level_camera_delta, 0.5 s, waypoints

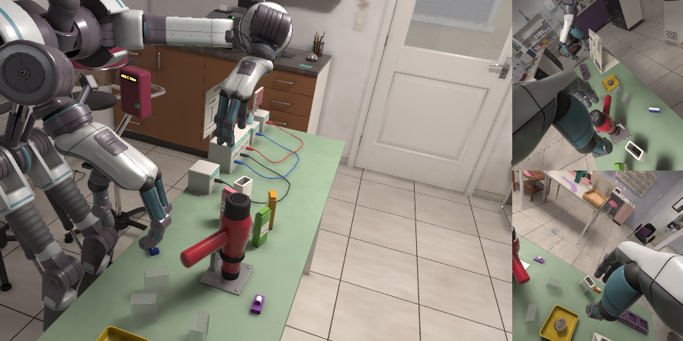R -154 400 512, 0 100 0, 95 0 -31, 57, tips 21 19 153, 30 97 155, 5 96 155. L -10 379 880, 0 100 0, 34 0 94, 85, tips 22 -5 153, 30 -111 155, 6 -111 155. Camera 740, 5 48 88, 99 -11 0

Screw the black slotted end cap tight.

R500500499500500500501t500500500i500500500m500501500 L496488512500492501501t500500500i500499500m500501500
